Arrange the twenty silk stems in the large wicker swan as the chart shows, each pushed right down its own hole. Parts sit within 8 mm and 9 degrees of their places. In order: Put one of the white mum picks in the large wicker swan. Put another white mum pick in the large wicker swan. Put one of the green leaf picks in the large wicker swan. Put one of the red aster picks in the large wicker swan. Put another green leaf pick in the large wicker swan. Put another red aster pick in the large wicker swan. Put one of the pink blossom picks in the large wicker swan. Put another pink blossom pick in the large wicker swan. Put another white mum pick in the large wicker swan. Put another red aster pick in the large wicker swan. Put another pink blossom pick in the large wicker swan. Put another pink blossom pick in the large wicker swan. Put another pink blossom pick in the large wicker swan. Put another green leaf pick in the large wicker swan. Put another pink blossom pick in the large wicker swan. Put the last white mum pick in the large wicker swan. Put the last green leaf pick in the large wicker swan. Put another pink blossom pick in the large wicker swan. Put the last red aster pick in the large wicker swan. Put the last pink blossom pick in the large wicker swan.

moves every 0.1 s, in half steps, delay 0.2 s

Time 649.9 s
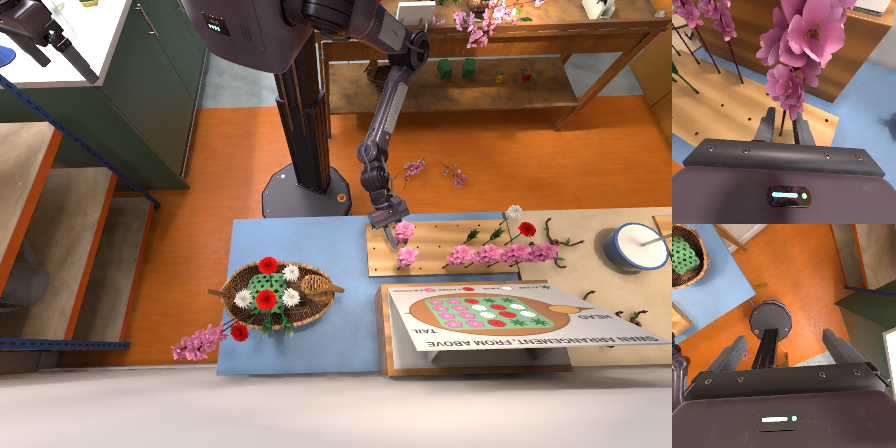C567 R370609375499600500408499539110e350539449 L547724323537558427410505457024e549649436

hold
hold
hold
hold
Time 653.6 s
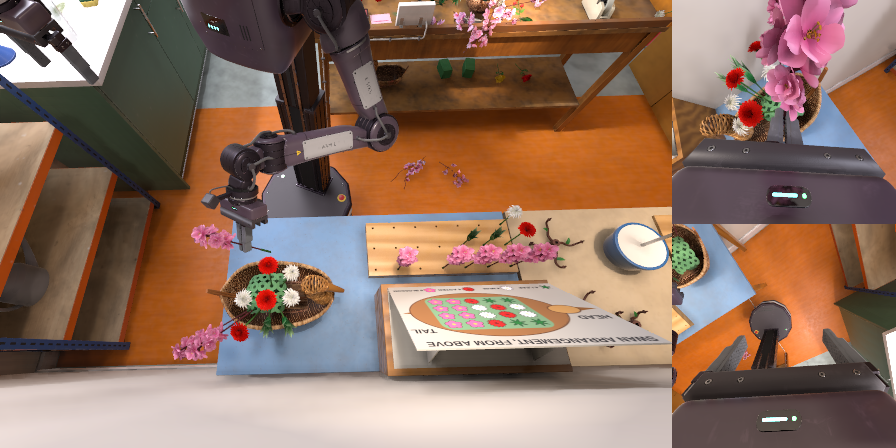C567 R370609375499600500408499539110e350539449 L441680305490575435420533551002e523663381

L435538437517514476500
L449542434517510474500
L463542436517508476500
L476534447513506481500
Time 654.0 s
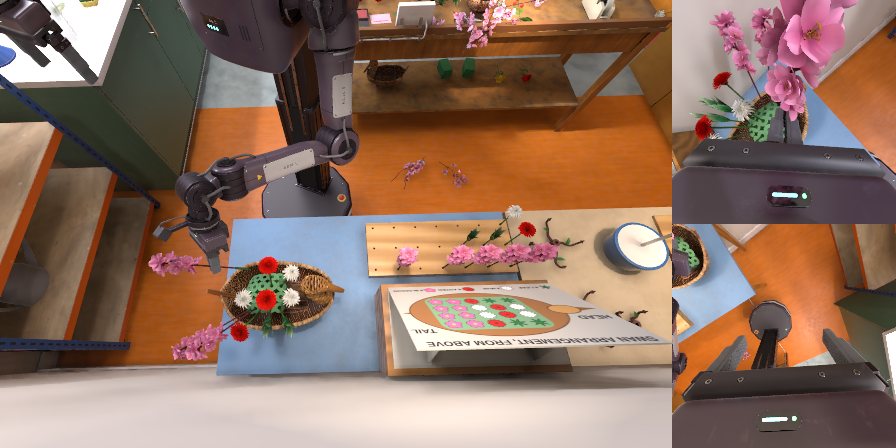C567 R370609375499600500408499539110e350539449 L423687293496584446434539565002e498663372

L489524464508502488500
L500512483504500495500
L506502496
hold
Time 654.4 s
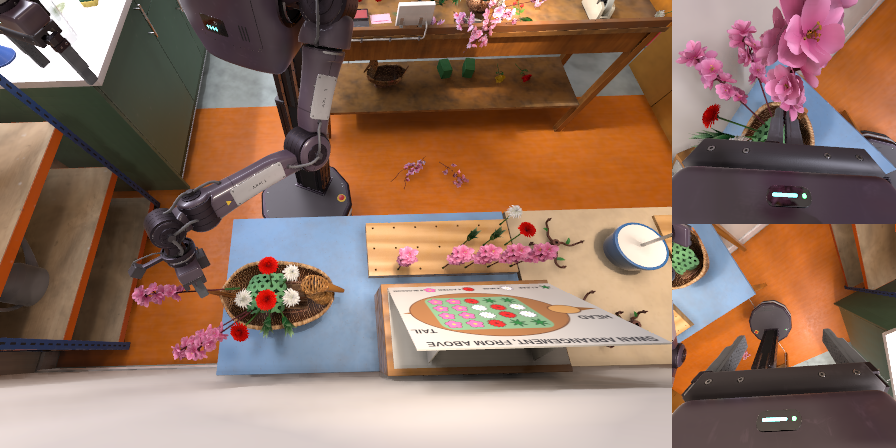C567 R369610375500600500408499539110e350539450 L416695281507589455444541572002e482655364

hold
hold
hold
L503500499
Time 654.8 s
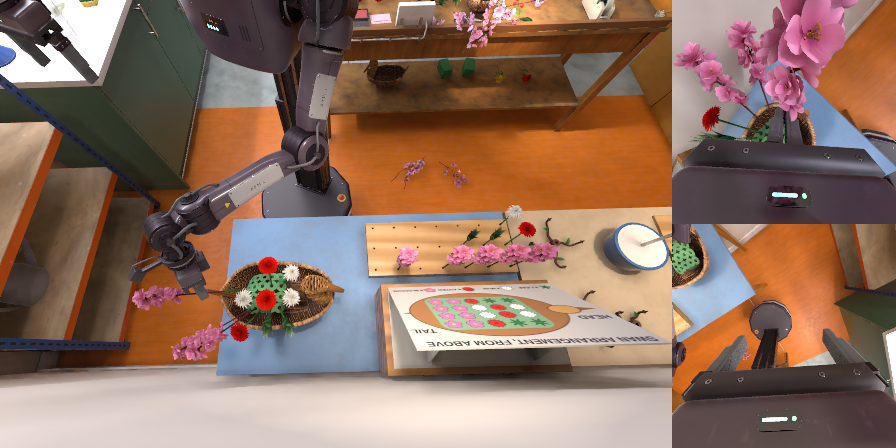C567 R370609376499600500408499539110e350539450 L416695280507589455444541572002e481655363

L504500499
hold
hold
L504498501
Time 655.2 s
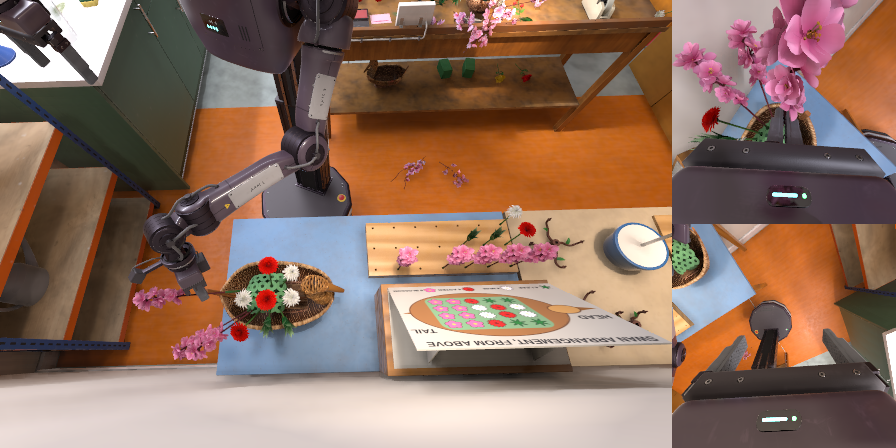C567 R369609375500600500408500539110e350539450 L416695280508589455444541572002e481655363

hold
L503508497
L502526488498500499500
L502536482
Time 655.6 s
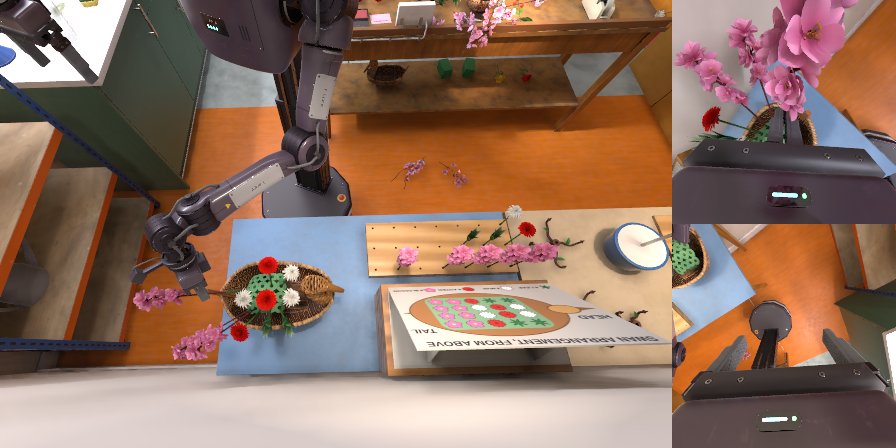C567 R370609376500600500408500539110e350539450 L416695280508589455444541572002e481655363

L503536484
L507528492500500500500
L511520498
L516516503
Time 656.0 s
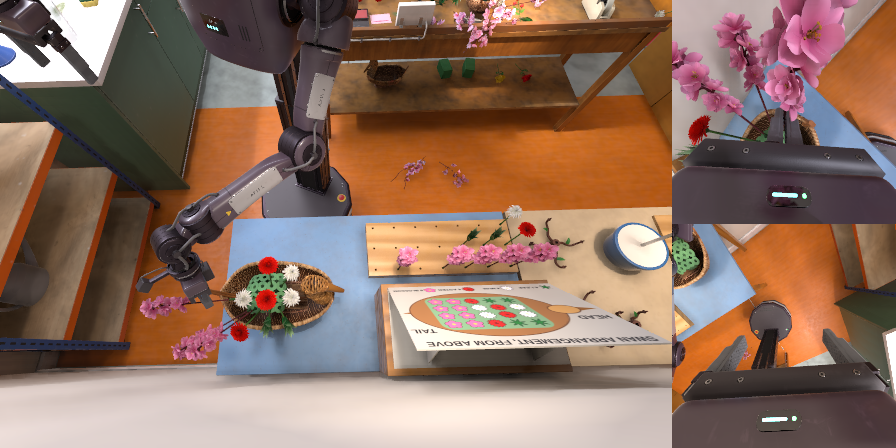C567 R370609375500600500408499539110e350539450 L417703276508589455444542572002e480654362

L525520509
L531524509
L533524507
L525518507
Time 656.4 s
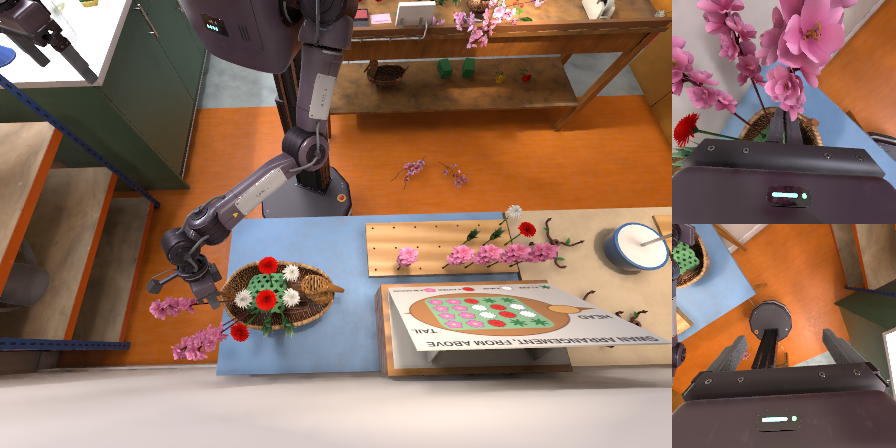C567 R369609376500600500408500539110e350539450 L420708277508589455444542572002e482655363

L516508503
hold
hold
hold
